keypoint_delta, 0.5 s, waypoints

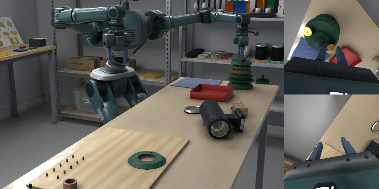R -108 306 1650, 0 100 0, 90 0 43, 60. L 548 378 2136, 0 100 0, 0 0 -100, 30. Base. Camera 1311, 0 27 96, 100 1 0

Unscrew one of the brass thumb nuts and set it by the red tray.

R500499500 L499504500464500518540500482 B500500500
